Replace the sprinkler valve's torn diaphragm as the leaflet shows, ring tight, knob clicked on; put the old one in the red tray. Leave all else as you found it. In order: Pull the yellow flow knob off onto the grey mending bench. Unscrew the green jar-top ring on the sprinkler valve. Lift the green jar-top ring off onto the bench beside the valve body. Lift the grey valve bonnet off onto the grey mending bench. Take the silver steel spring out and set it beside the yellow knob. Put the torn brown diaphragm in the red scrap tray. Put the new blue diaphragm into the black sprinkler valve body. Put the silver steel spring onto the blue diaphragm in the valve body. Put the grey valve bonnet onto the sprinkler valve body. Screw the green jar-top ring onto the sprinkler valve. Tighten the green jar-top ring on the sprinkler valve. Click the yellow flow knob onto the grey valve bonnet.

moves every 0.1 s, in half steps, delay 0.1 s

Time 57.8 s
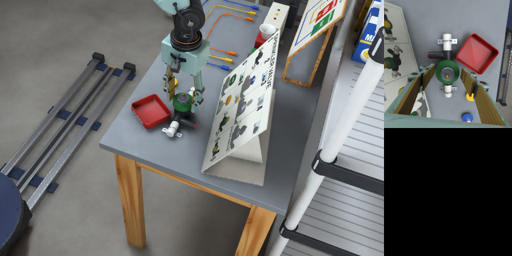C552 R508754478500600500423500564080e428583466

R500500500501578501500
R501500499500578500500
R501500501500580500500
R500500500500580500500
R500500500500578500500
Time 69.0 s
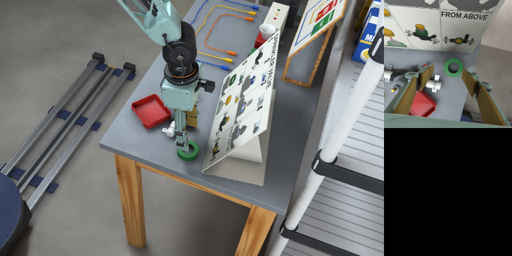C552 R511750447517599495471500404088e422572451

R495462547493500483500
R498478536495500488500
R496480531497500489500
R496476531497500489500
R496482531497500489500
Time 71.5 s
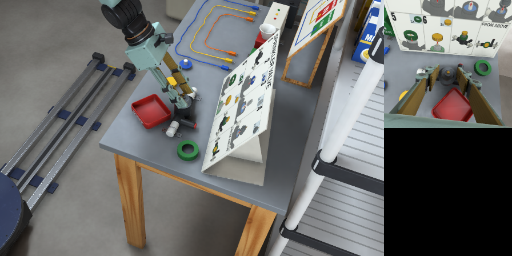C552 R507749478554583484471500404042e416571480

hold
hold
hold
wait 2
R500476500
R499452499
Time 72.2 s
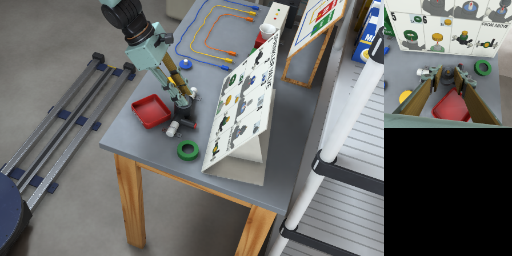C552 R507749478554583484471500404037e416569480

R497430495500502500500
R492426485500504500500
R481442459499506501500
R470466435499508501500
R467508420500508500500
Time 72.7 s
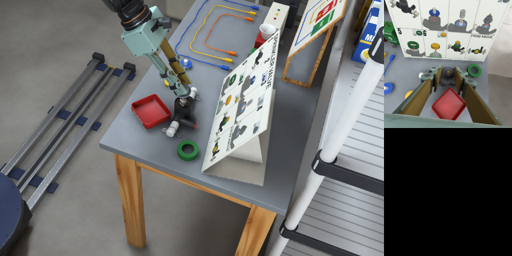C552 R504732472553583482468500405037e406556473

R461538414500510500500
R462560417499510499500
R463570424497510500500
R468576431497510500500
R471582439499510501500
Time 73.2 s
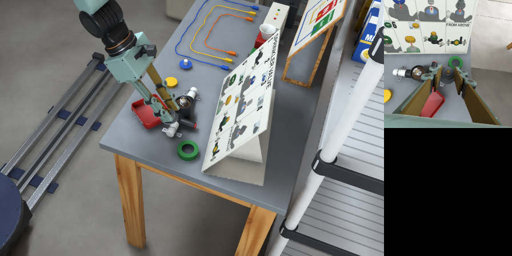C552 R494745450552583479461501408037e415564462

R479576454499508501500
R486564471499506501500
R492548485
R497530495
R497514500500502500500
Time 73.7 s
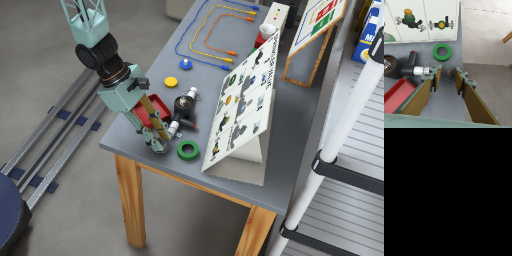C552 R490762441550583475456500410037e425577459

hold
hold
R500502500500500500521
hold
hold
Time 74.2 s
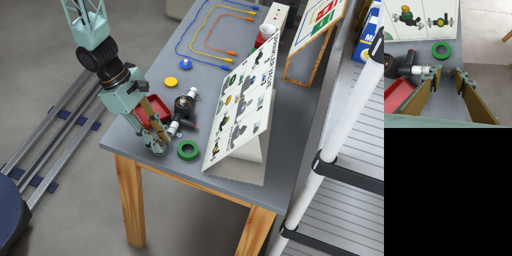C552 R490763441550583475455500411038e425577460

hold
hold
hold
R499498501
R489482506
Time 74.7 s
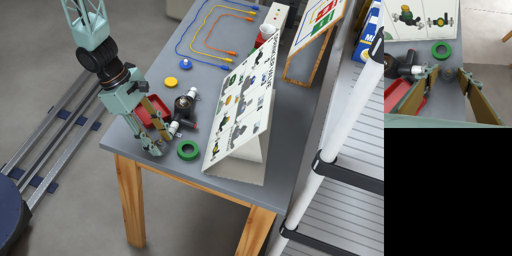C552 R490763441550583475455500411058e425577460

R478462515
R473442530500496500500
R480432546499492501484
R495436565499490501500
R514444580500490503500
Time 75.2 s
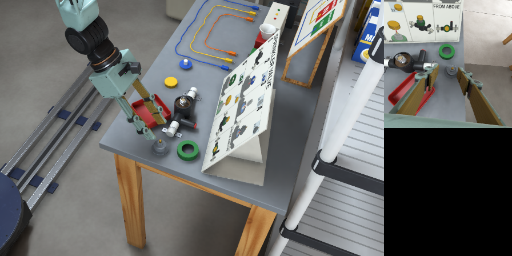C552 R485748452552582477460500408057e414564466

R530456586500490503500
R539464589500488500500
R544474588500488500500
R545480581503490500500
R539486562501492499500
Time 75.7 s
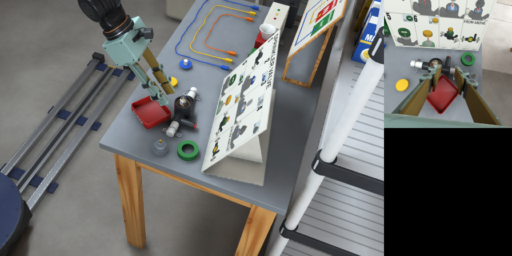C552 R495739475553583482469499405042e408559479

R528494541501494499500
R517498520
hold
R501498501
hold
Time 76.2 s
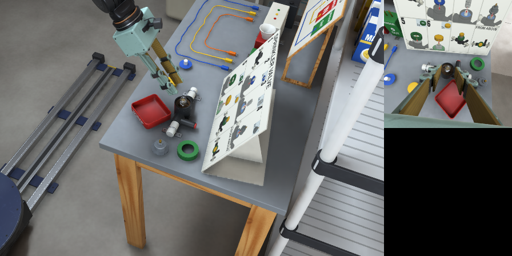C552 R499738481553583483471500404042e408560481

hold
hold
hold
R512520495
R525540490
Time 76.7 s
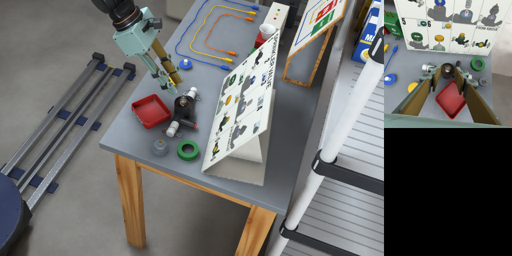C552 R500740480554583484471500404042e409562481

R533550490
R529542491
R522532493
R514522494
R507508498
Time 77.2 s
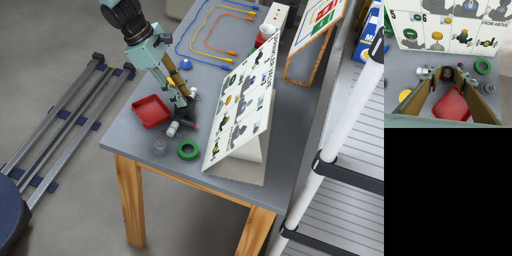C552 R507750478553583484471500404042e417572480

hold
hold
hold
hold
R500500500500500500490
R500500500500500500490
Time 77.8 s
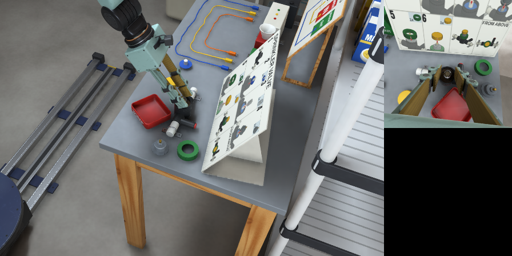C552 R507750478554583484471500404042e417572480

R500500500500500500490
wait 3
R500502500500500500474
hold
R500500500
hold
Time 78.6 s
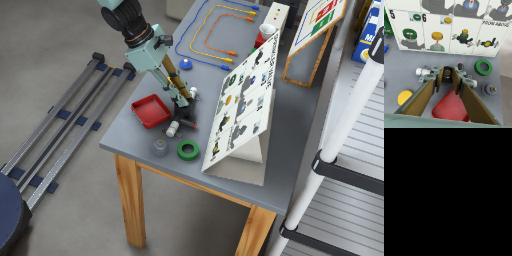C552 R507751478554583484471500404021e417572480

hold
hold
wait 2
R500480500
R500458500
R500444506
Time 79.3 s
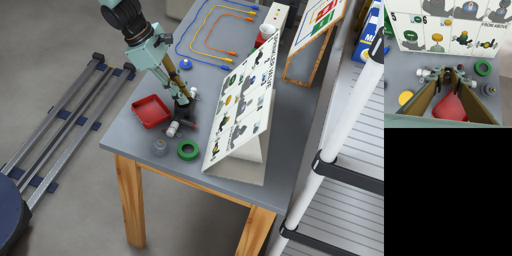C552 R507746478554582484471500404021e415569479

R504448517500498500500
R507468544499496501500
R512490570500494500500
R515516586500492500500
R515534588499490499500
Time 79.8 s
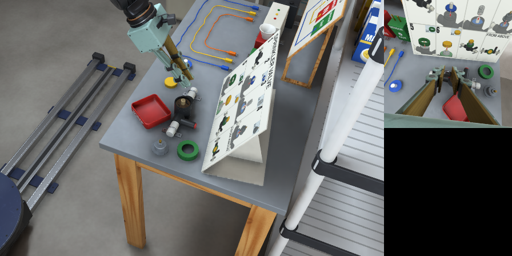C552 R509740492554583486475500403021e411566486

R516544584501490499500
R516552578501490499500
R514560571503490497500
R512564565503490497500
R511560548503492497500
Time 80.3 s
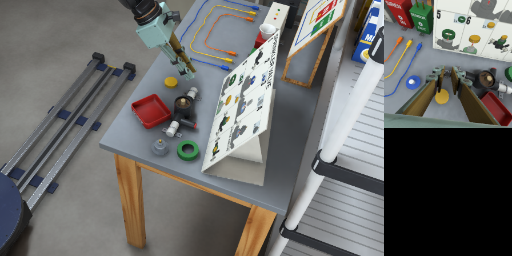C552 R513756513555583490483499401021e416581500

R507550528503494500500
R505536512
R502526504
R500512500501498499500
hold
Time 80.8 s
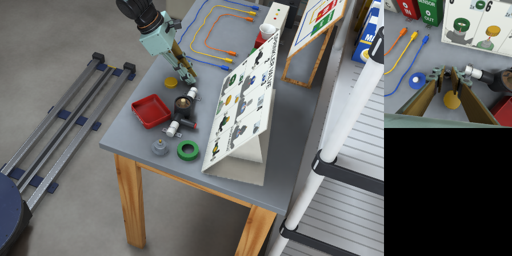C552 R514765517556583492486500401021e420588503

hold
hold
R500502500500500500521
hold
hold
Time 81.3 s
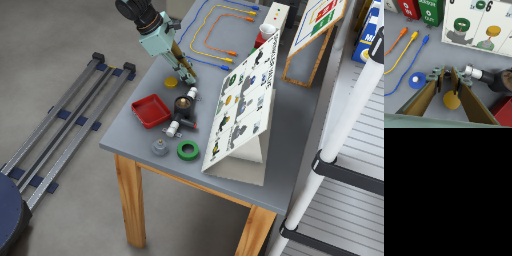C552 R514765517556583492486500401029e420588503

hold
hold
hold
R497496500500500500493
R489482501
R479466500
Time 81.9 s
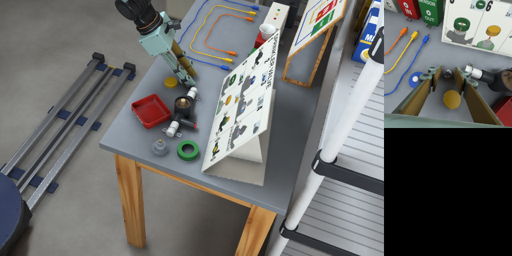C552 R513763517556583492486500401035e419587503

R467448486500504500500
R461442465500508500500
R467444441499508501500
R476456422500510503500
R484468410500512503500
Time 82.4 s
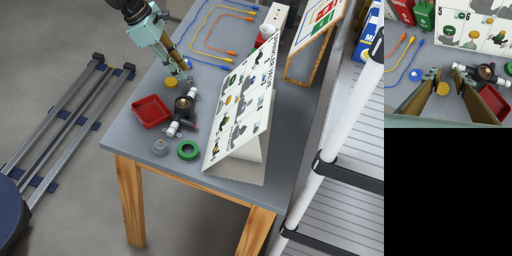C552 R505750508556582490482500402035e413574499

R489474404499512501500
R496486402499510501500
R505498405499510501500
R513514426499508501500
R519526452497506500500
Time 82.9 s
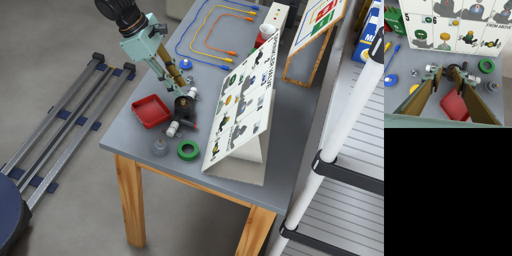C552 R504746481554583486473501404035e414568481

R519526476497504500500
R514520491
R505510497
hold
R501502501500500500490
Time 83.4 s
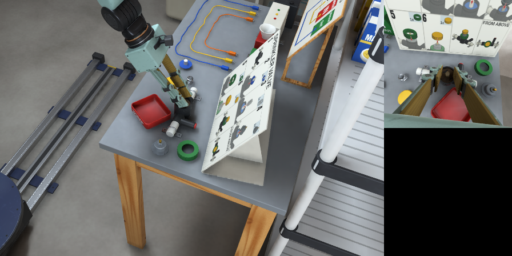C552 R507751478554583484472500404035e417572480

R501502501500500500473
hold
hold
hold
hold
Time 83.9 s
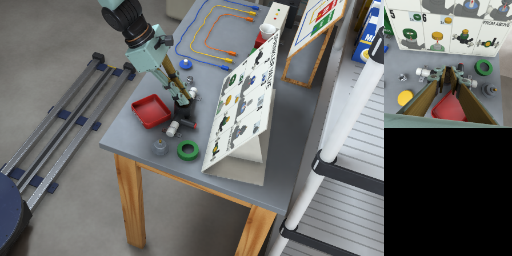C552 R507751478554583484472500404014e417572480

hold
hold
hold
R500480500
R499460499
R493442499
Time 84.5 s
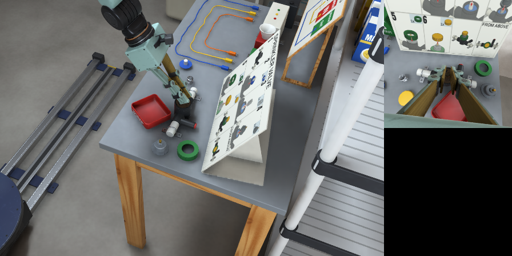C552 R507746478554583484472500404014e415569479

R487442499
R466458499
R445482499
R432514498
R425540497
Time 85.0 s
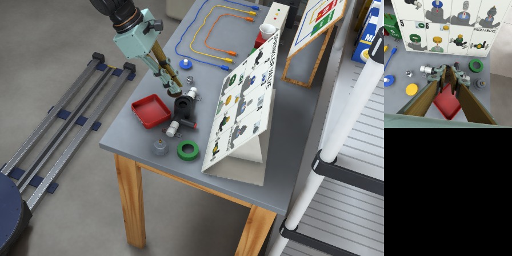C552 R496738478554583485472501404013e408559479

R428556497499498501500
R436556496
R453544498
R470532500
R487516499
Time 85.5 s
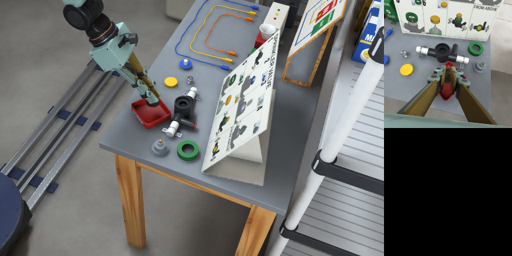C552 R481751478555582485473500404013e412566483

R496504499
hold
hold
hold
R500518500
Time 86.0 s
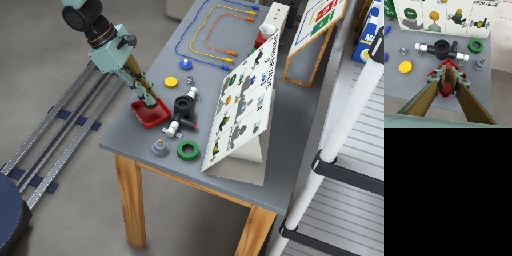C552 R481751477554583485473500404013e412566483

R500536500
R503542500
R500536500
R499528501
R500522500
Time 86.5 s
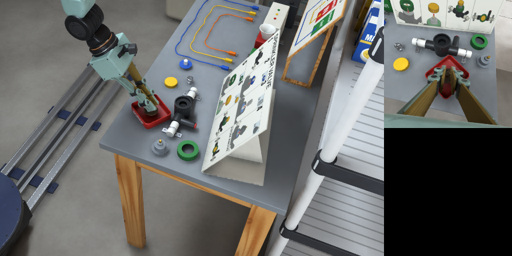C552 R481761477554583485473500404013e418574485

R499510499
R499510499
hold
hold
R499510499500500500521
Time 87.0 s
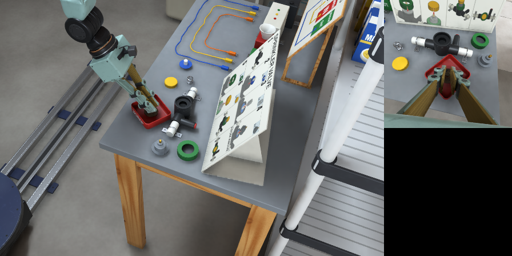C552 R481761477555582485473500404014e418575485

hold
hold
hold
hold
hold
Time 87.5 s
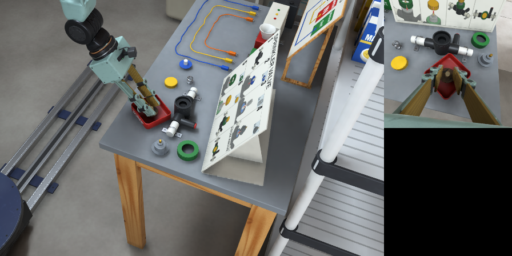C552 R481762477555582485473500404035e419576485

R501488501
R502466504
R505446518500496500500
R515438543499494501500
R521448567499492501500
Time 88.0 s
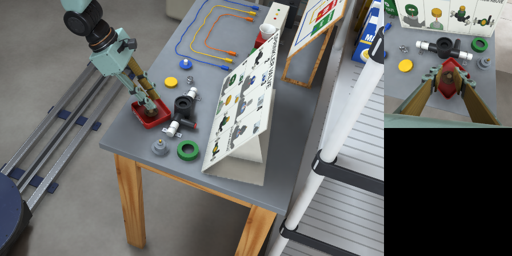C552 R482752482555582486475500403035e412567486

R526466582500490500500
R530480589501490499500
R532486593501490499500
R529494593501490499500
R530498592501488499500
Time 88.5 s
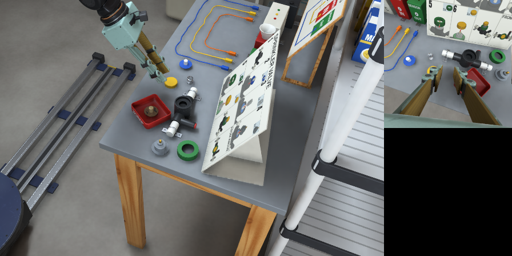C552 R490746506556582490484499401035e406566498

R530502592501488499500
R530504592501488499500
R529510590503488497500
R530510586503490497500
R527508572503492497500
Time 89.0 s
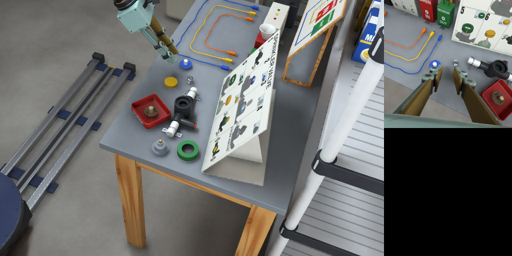C552 R498748531557582495493499400035e405572511

R521508554501494499500
R513506530
R506502511
hold
R500500500501498499500
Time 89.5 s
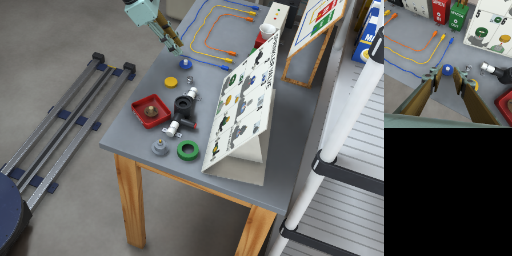C552 R501750539557582497495499400035e406576514

R500500500
hold
hold
R514520499
R528540498
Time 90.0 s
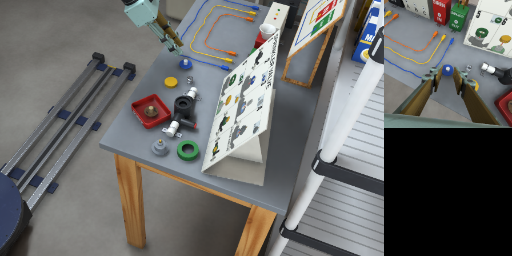C552 R502751539558582497496500400035e407577514

R535550497
R532540497
R523530499
R516522501
R507508501
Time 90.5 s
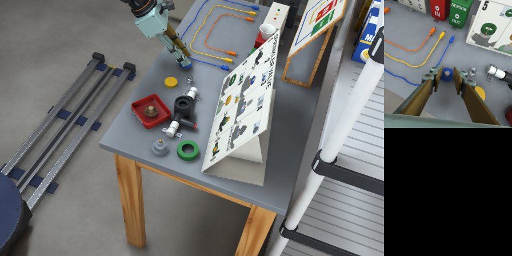C552 R509762538557582497496499400035e414588515

hold
hold
hold
hold
R500500500500500500473
hold
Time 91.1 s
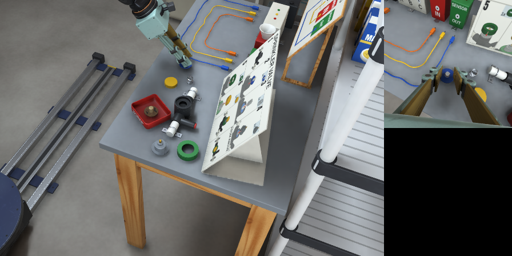C552 R510762538557582497496500400035e414588515

hold
hold
hold
hold
hold
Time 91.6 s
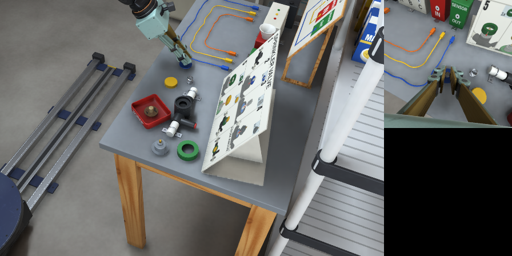C552 R510762538557582497496500400013e414588515

hold
R501480484500502500500
R500460467500504500500
R497452441501508501500
R496460418501510501500
